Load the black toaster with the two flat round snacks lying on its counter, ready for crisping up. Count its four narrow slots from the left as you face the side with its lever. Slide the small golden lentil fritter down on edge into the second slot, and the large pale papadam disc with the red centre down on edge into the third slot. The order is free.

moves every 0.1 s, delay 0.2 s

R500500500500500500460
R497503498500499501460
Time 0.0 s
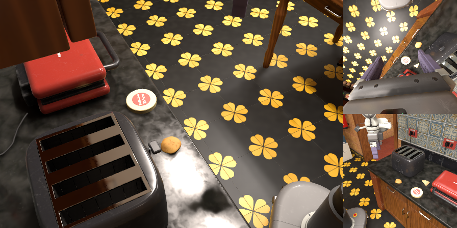C548 R537590413500600500469500405094e611500386

R492507495500497502460
R483517489500495504460
R474528484499492507473
R467539480499489509500
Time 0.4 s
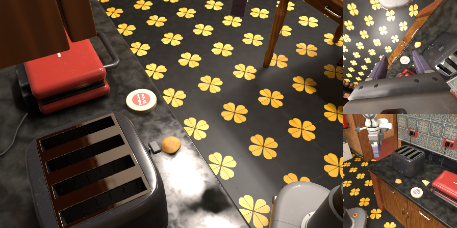C548 R536591412499600500471500404057e611501386

R465545479499487511500
R465549479499486512500
R466551479499486512500
R468552480499486512500
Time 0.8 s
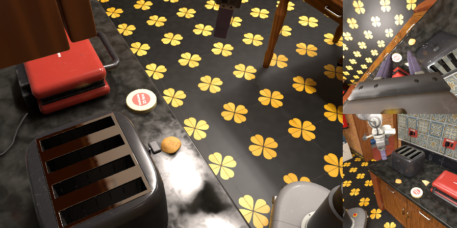C548 R523607404487599498486496401040e601506388

R469553480500486512500
R470554480499487512500
R470554481499487512500
R471555482499487512500
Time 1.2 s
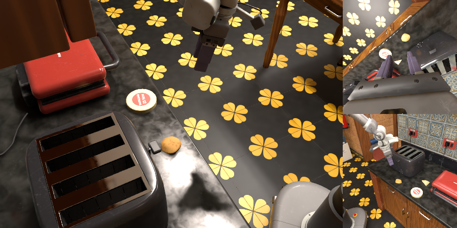C548 R513624398476597494501494400040e593512390

R472555482499486512500
R472555482499486512500
R472555482499486513500
R473555483499486513500
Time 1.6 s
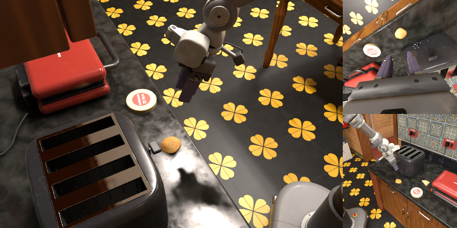C548 R502645391464592487520495402040e579528399

R473555483499486512500
R475553484499487511500
R477550485499488511500
R482541489499491509500
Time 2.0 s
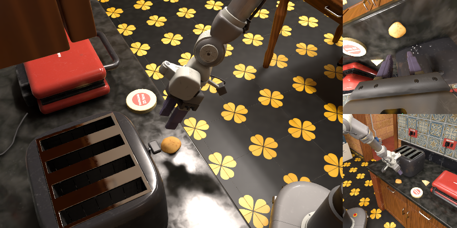C548 R494662385456588481535497406040e572542406

R488531493499494506500
R494520496499497504500
R498512498
hold
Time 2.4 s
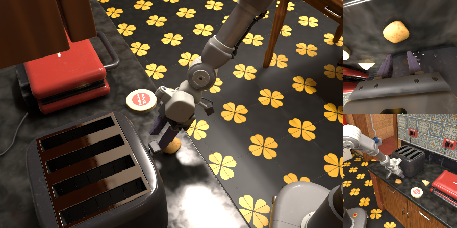C548 R488676382451583475545500411040e567560412

R500502500
hold
R500500501
hold
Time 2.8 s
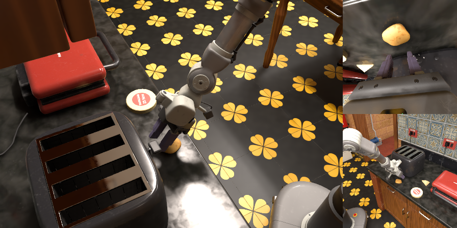C548 R487679381449582474545500411040e567564414

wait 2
R502502499
R503506499
R504511499
R504515500
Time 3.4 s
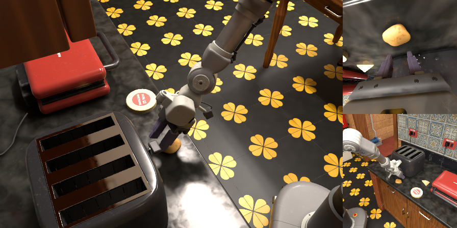C548 R487679381449582474545500411040e567564414

R506514502
R510510505
R516505508
R521502510
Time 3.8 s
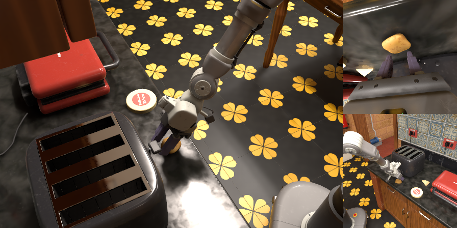C548 R489684382449582474545500411040e566568414

R524501511
R526501512
R524500512
R521500510
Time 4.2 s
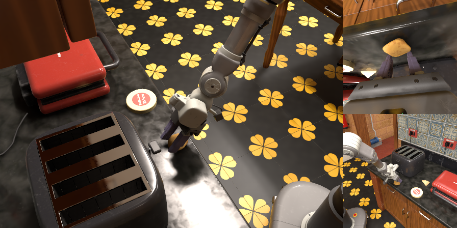C548 R496685385449582474545500411041e569567419

R515500508
R510500504
R505500502
hold
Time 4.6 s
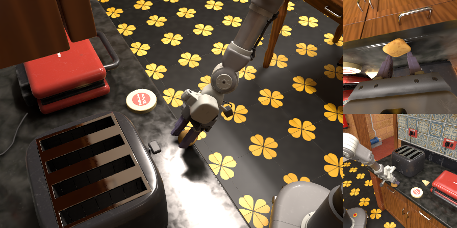C548 R503685389449582474545500411041e573565425

hold
R500495500498501500500
R500490499496502500500
R500483500491504500500
R502480500487506500500
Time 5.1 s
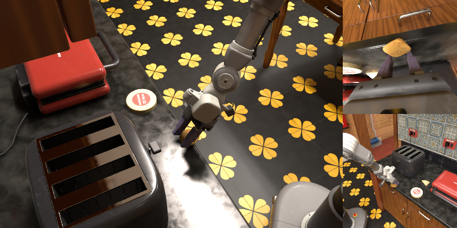C548 R504685389449582474545499411040e574565425

R506481502483508500500
R509484504480509500500
R512488506478509501500
R513490507478510501494
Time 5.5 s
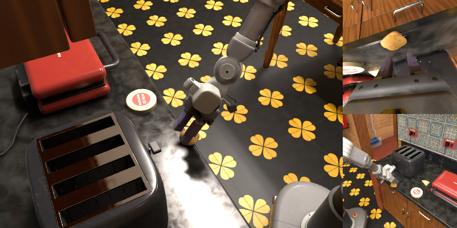C548 R504679389447578467539487409040e580566434

R514492508478510501500
R515494508478510501500
R516496508477510501500
R516497508478510502500
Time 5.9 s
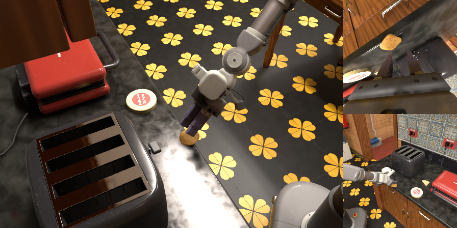C548 R509675391443568455528464411040e596577449

R516498508478510502500
R516500508478510501500
R515501508478510501500
R515503508478510501500
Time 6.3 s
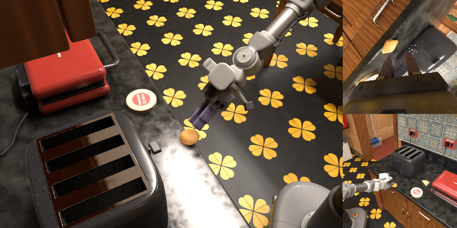C548 R514674394436554446518442421034e614595458

R515504508478510501500
R515505508478510501500
R515507507478510501500
R513510505478510501500
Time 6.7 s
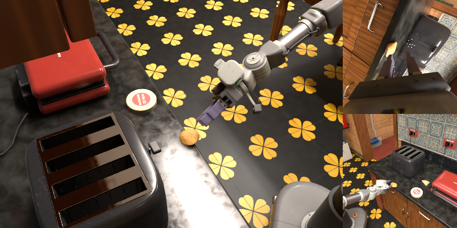C548 R520675397428537441509421440034e636617457

R510512504478510501500e525536482
R507513502478510500500e510520489
R502515500478510500500e495508495
R497515499479510500500e485504497
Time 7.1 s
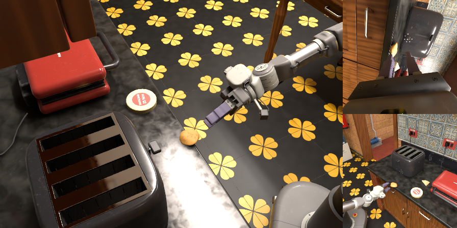C548 R524678399421522442504409459034e645629452

R493514498480510500500e477502498
R491512497481510500500e474502497
R491510497485508500500e476502497
R491507497489506500500e481502497
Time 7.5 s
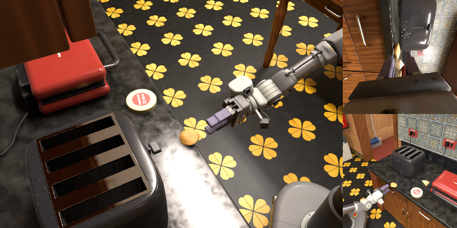C548 R524683399415508448501401484034e641632451

Re486500498
R496501499e491498500
R498499499499501500500e495497501
hold
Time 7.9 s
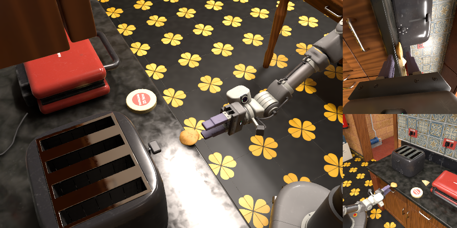C548 R521686398411500454500400499034e634632450

R500500499
hold
hold
R497500499500500500497
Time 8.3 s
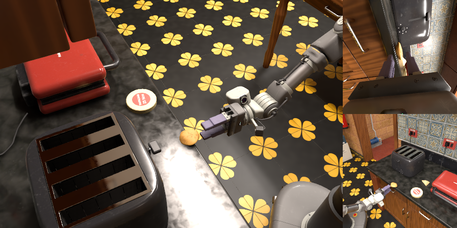C548 R521686398411500455500400500034e633631450

R493499497e490497499
R488499494e482495499
R485499493e477493499
R486500493e479495498
R489500494500500500497e483496498
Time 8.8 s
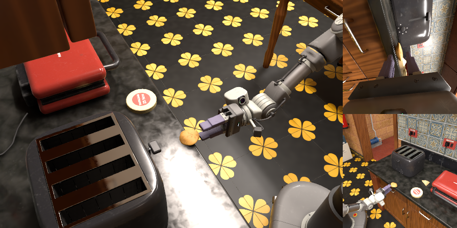C548 R519686397411500454500400500034e630631450

R494500496e490499498
Re496499499
hold
R500499500500500500497
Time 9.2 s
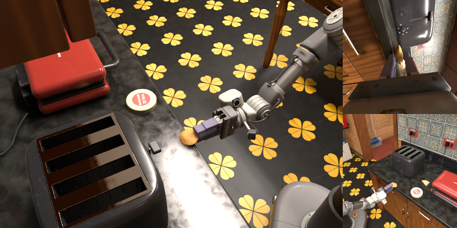C548 R515686394411500454500400500028e623629449

hold
R500500500500500500497
hold
R500500499500500500497
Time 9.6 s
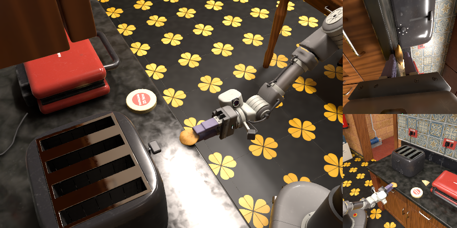C548 R515686394411500454500400500025e623629449

hold
R500499500500500500497
R500499500
R500499500500500500497
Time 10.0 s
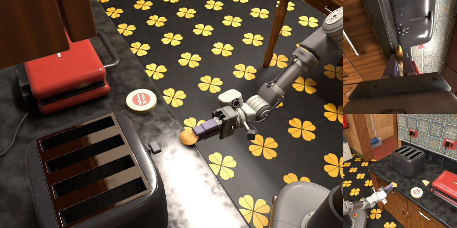C548 R514686394411500454500400500019e623629449

hold
hold
hold
R500495500501500500497e499495503
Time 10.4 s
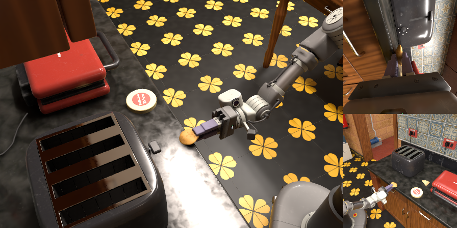C548 R514686394411500454500400500015e623629449

R499488499e497488506
R496477498504498499500e488472511
R493468495507496499500e480457514
R488462493512493498500e475448514
